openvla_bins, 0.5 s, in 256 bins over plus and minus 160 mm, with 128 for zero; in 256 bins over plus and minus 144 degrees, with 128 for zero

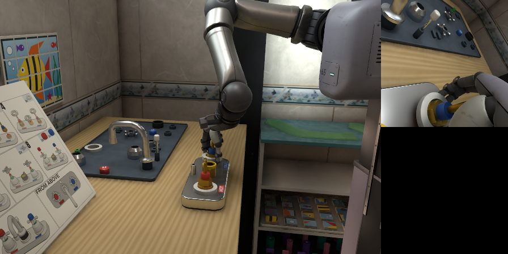R 58 74 948, 0 95 30, -38 -27 88, 47, tips 12 9 104, 20 68 105, 5 69 105, -8 36 47. Base. Camera 396, 1 -96 -29

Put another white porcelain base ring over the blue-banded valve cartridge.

128 134 130 128 128 128 102 128 128 128 128 128 128 128 128 128 128 128 128 128 128 128
